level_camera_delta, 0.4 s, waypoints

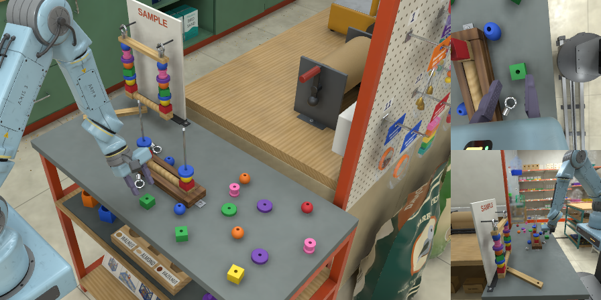R -218 904 895, 39 87 -31, -63 1 -77, 42. Camera 963, 1 65 76, 100 -2 0

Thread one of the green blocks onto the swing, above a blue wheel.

R511543491500500500500
